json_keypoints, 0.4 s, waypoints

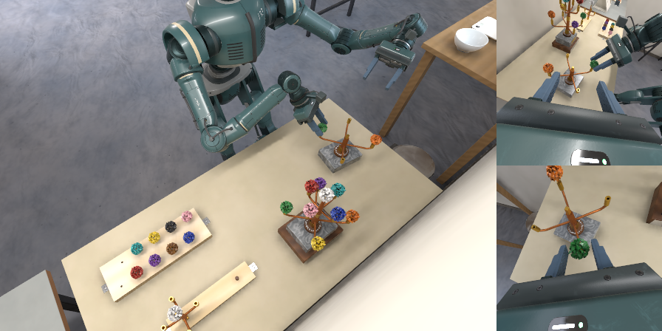R 495 14 150, 59 27 -76, 41 -91 0, 44. L 538 208 270, 14 -86 -49, -99 -16 1, 70. Base. Camera 834 -591 945, -42 33 -85, 65 76 -3
{"right": {"points": [424.4, -18.5, 240.6, 482.1, 43.6, 149.8, 508.7, -14.9, 149.5]}, "left": {"points": [520.9, 311.7, 328.9, 493.2, 201.0, 270.7, 582.0, 215.6, 270.1]}, "base": [0.0, 0.0, 0.000]}

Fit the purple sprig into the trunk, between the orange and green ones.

{"right": {"points": [412.2, -29.6, 275.6, 470.9, 31.7, 184.8, 497.0, -27.0, 184.8]}, "left": {"points": [521.2, 311.7, 328.8, 493.4, 200.9, 270.5, 582.2, 215.5, 269.9]}, "base": [0.1, 0.0, 0.000]}
